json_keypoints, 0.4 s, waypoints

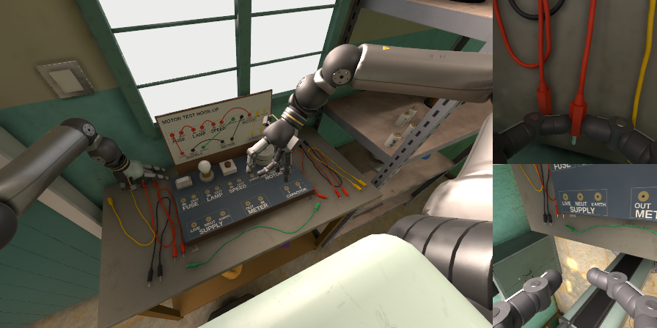R 414 -192 258, -14 65 -75, -6 -76 -65, 22, tips 0 -21 145, 23 102 129, 0 19 147, -23 102 129. L 691 156 27, 10 -13 -99, -9 99 -14, 7, tips 0 14 129, 23 -88 140, 0 -10 130, -23 -89 140. Base. Head -24 49. Camera 127 -33 663, 60 -27 -76, -41 -91 0
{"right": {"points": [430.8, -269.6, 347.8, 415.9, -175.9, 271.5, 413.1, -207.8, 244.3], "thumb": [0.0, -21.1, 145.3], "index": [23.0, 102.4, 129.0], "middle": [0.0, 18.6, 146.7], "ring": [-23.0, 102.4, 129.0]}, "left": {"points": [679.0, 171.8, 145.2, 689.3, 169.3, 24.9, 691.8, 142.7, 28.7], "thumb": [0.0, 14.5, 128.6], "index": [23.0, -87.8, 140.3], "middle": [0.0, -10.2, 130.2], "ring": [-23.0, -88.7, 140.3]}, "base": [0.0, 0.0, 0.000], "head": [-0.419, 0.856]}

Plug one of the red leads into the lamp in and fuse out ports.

{"right": {"points": [430.8, -269.6, 347.8, 415.9, -175.7, 271.5, 413.2, -207.8, 244.2], "thumb": [0.0, -21.2, 145.3], "index": [23.0, 102.0, 129.4], "middle": [0.0, 19.0, 146.8], "ring": [-23.0, 102.0, 129.4]}, "left": {"points": [668.0, 169.6, 164.3, 678.7, 163.6, 44.5, 680.4, 143.8, 47.3], "thumb": [0.0, -0.6, 118.6], "index": [23.0, -84.8, 142.0], "middle": [0.0, 14.0, 112.4], "ring": [-23.0, -91.1, 138.7]}, "base": [-0.1, -0.7, 0.000]}
